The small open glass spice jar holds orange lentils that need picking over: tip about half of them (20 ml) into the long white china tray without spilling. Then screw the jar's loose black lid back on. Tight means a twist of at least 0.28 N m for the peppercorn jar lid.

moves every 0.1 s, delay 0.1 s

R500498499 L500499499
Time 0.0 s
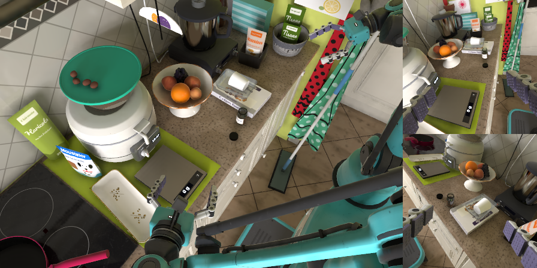C557 R598666451413549492490499599116e630580373 L489661323520543588598499478116e557574268

R500500499 L501501499
R501505499e500507501 L501506498e499507500
R501513498e500515500 L501513498e500515500
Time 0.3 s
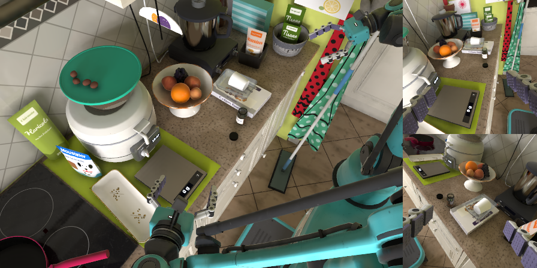C557 R598666451413549492490499600116e630580373 L489662323520543588598499478116e557574268

R501521498e500523500 L500521498e499523500
R500528498e501528502 L500528499e496527500
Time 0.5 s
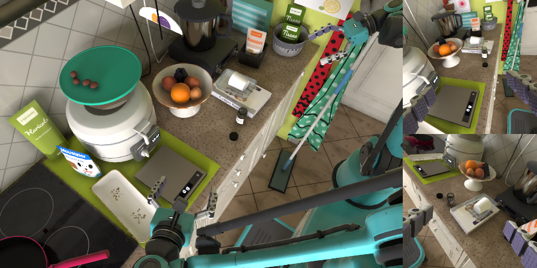C557 R598668451413549492490499600116e630583373 L489664323520543588597499478116e557577268

R500531499e501530504 L500531499e494529500
R500532499e501530504 L500532499e495529500
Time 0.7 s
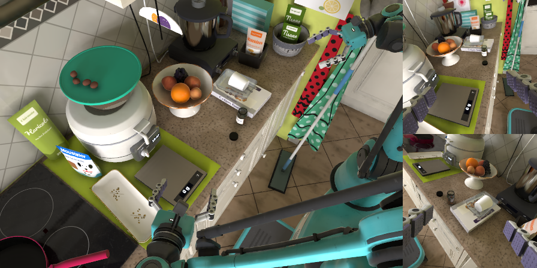C557 R598673451413549492490499600116e630588373 L489669323521543588597499478116e556582268

R500529499e501529502 L500529499e496528500
R501526498e500528500 L501526498e499528500
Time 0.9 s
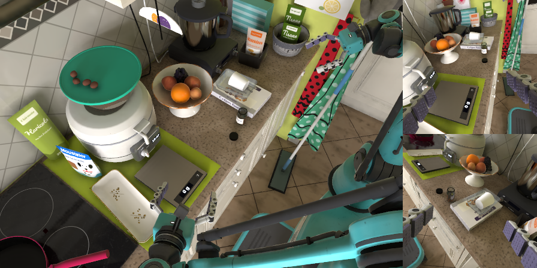C557 R598679451413549492490499600116e630593374 L489675323521543588597499478116e555587268

R501526498e500528500 L501526498e500528500
R501525498e500528500 L501526498e500528500
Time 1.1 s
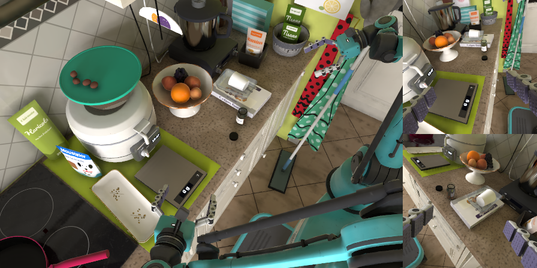C557 R598683451413549492490499600116e630597374 L489679323521543588597499478116e556591268

R500526499e500528500 L500527499e498528500
R500526499e500528500 L500527499e498528500
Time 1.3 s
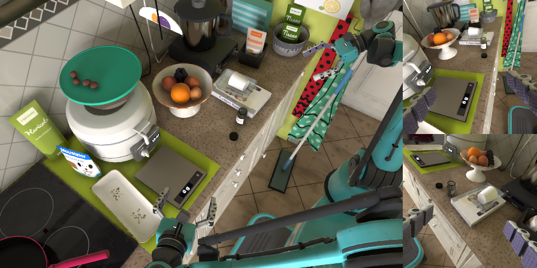C557 R598688451413549492490499600116e630602374 L490684323521543588597499478116e556596268

R500526499e500528500 L500527499e499528500
R500525499e500528500 L500525499e500528500
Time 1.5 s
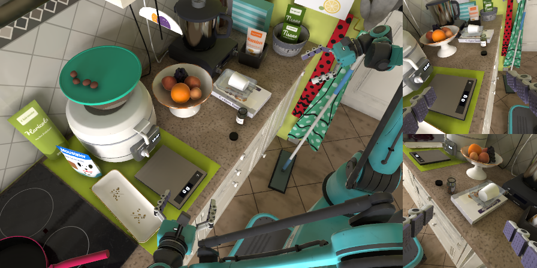C557 R598692451413549492490499600116e630606374 L489688323521543588597499478116e556600268

R501522499e499527498 L501523499e503528500
R501517499e499524496 L501517499e506525500
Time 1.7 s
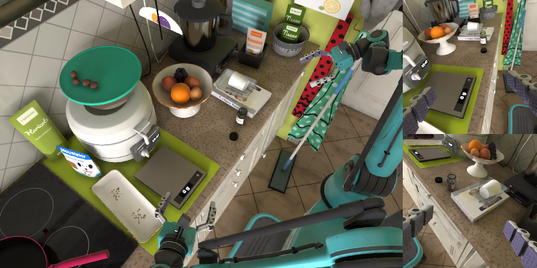C557 R598697451413549492490499600116e630611374 L489693323521543588597499478116e556605268

L500510498e505517500
R500504498 L500504498
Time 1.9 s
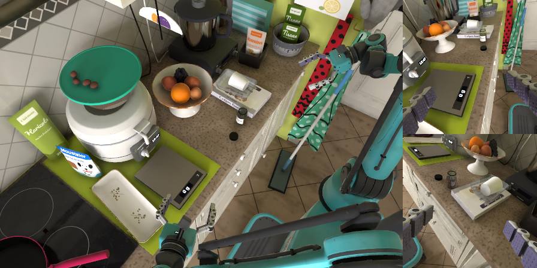C557 R598700451413549492490499600116e630614373 L489696323521543588597499478116e557608268

hold
hold
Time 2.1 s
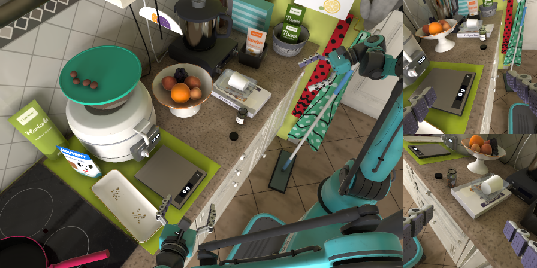C557 R598700451413549492490499600116e630615373 L489696323521543588597499478116e558609268

hold
hold
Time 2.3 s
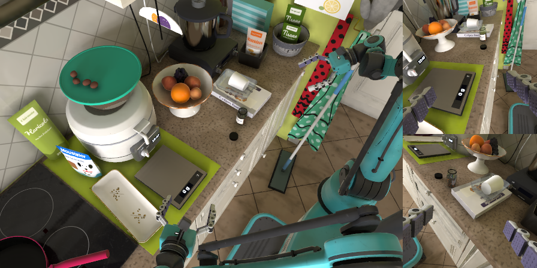C557 R598700451413549492490499600116e630615373 L489696323521543588597499478116e557609268

L505500506500500500497
L509501515501501500493
L518503530501502500500
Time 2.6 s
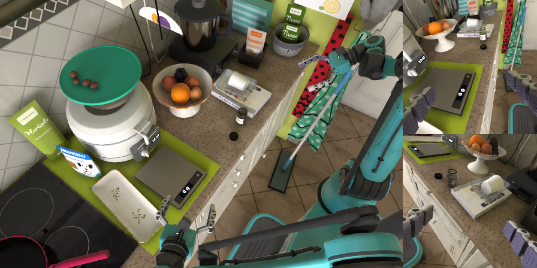C557 R598700451413549492490499600116e630615373 L490697324521543588597499478113e558609268

L524505544501502500496
L531506554501503500500
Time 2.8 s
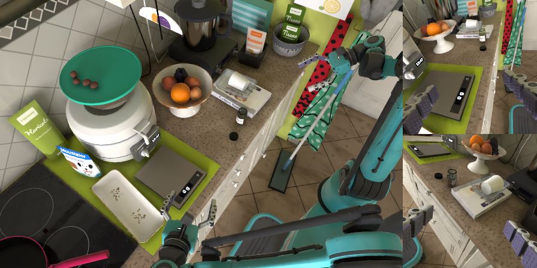C557 R598700451413549492490499600116e630615373 L492697330522543588597499476107e559609269

L534506560502503500496
L536507563502504500500
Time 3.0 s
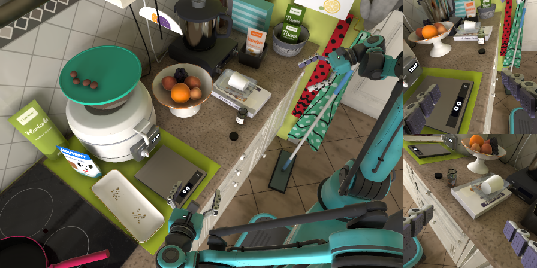C557 R598701451413549492490499600116e630615373 L497699339523543587597499475102e559609270

L536507564502504500496
L536507564502504500500
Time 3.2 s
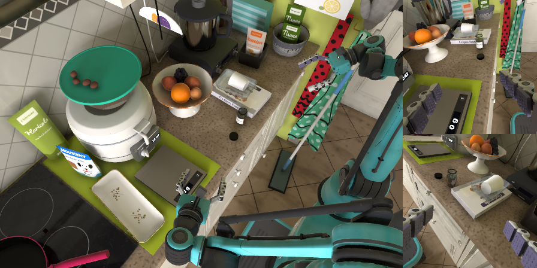C557 R598701451413549492490499600116e630615373 L502700350525542587596499473097e558609272

L536507564502503500495
L536507564502503500500
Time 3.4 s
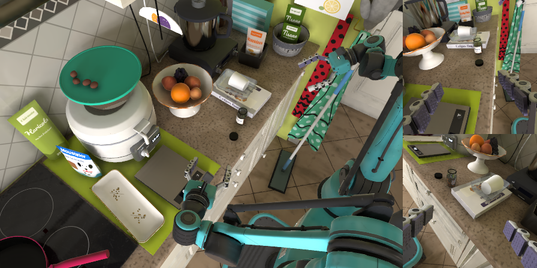C557 R598701451413549492490499600116e630615373 L508701360527541587596499470093e557609274

L536506564502503500496
L537506564502504499500
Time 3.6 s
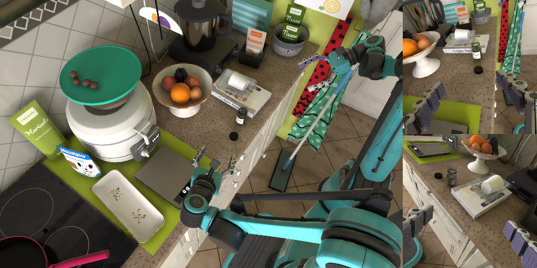C557 R598701451413549492490499600116e630615373 L513703371529541587595500469088e555610278

L536507564502504499500
L534511562502504499500
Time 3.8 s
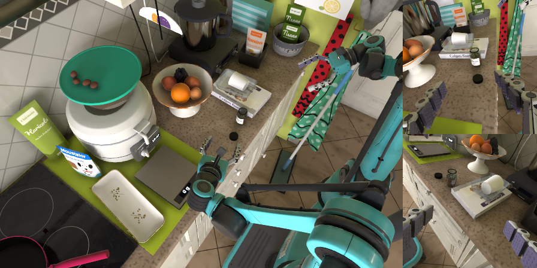C557 R598701451413549492490499600116e630615373 L518704382531540586594500467086e553611282

L532516558502503500500
L527525549502503500500
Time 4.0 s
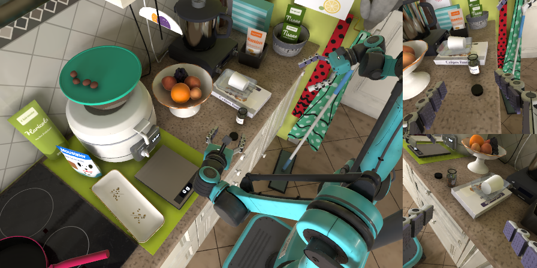C557 R598701451413549492490499600116e630615372 L523706392533539586594500465086e550613289

L522532540502503500497
L515532528501502500497
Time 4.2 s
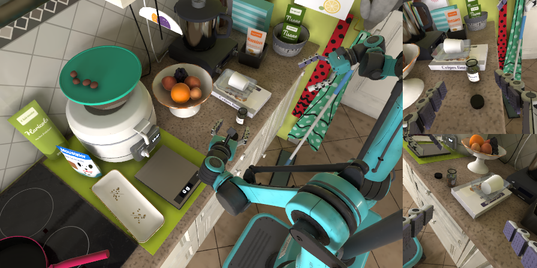C557 R598701451413549492490499600116e630615372 L527710401534538586593500463086e547616296

L510527518501502500497
L505516509500501500500
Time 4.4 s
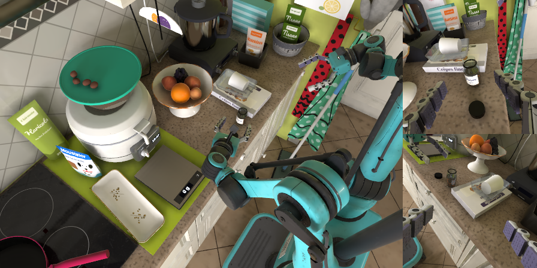C557 R598701451413549492490499600116e630615372 L530716406535537586592500462083e544619302

L503508503
hold
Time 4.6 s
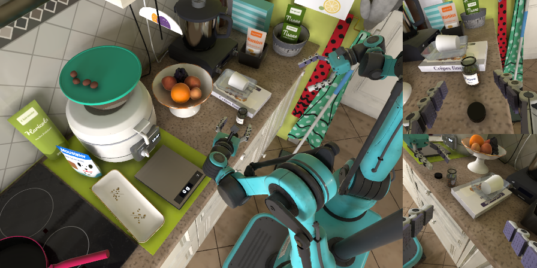C557 R598701451413549492490499600116e630615372 L530719407536537586592500461083e543620304

hold
hold
